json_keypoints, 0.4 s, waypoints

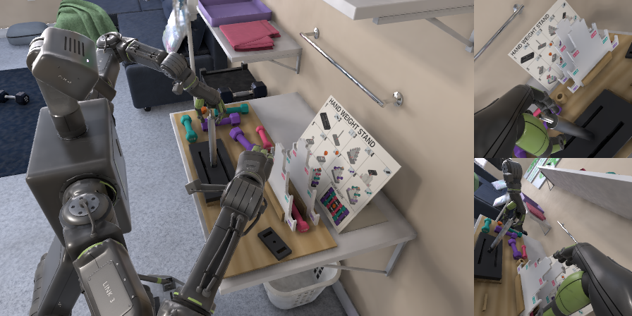R 401 -159 357, 23 41 -88, 42 78 47, 96, tips 15 -12 123, 21 106 124, 4 106 125, -13 107 122, -28 104 102. L 397 249 259, -1 0 -100, -97 26 1, 36, tips 15 -21 124, 24 -72 126, 6 -72 125, -10 -41 65, -22 -40 59. Base. Camera 196 -733 953, 22 72 -66, 96 -29 -1
{"right": {"points": [374.0, -208.5, 462.8, 377.0, -204.5, 329.6, 425.2, -114.1, 384.0], "thumb": [15.0, -12.1, 123.1], "index": [21.1, 105.7, 124.2], "middle": [4.0, 106.3, 125.3], "ring": [-12.5, 106.7, 121.6], "little": [-28.2, 104.4, 102.2]}, "left": {"points": [397.7, 249.0, 379.3, 369.8, 256.0, 259.5, 423.8, 241.6, 259.1], "thumb": [15.2, -21.5, 124.4], "index": [23.8, -72.4, 125.6], "middle": [6.2, -72.4, 125.3], "ring": [-9.6, -40.6, 65.5], "little": [-21.6, -39.8, 58.7]}, "base": [0.0, 0.0, 0.000]}

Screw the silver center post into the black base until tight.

{"right": {"points": [374.3, -209.1, 462.8, 377.4, -204.9, 329.6, 425.6, -114.5, 384.1], "thumb": [14.9, -12.0, 123.1], "ring": [-12.6, 106.7, 121.6]}, "left": {"points": [398.4, 248.0, 380.1, 381.2, 237.6, 260.1, 416.0, 257.1, 260.1], "thumb": [15.3, -29.4, 124.3], "index": [23.8, -62.5, 125.7], "middle": [6.2, -64.1, 125.4], "ring": [-9.6, -40.5, 65.3], "little": [-20.6, -38.8, 59.6]}}
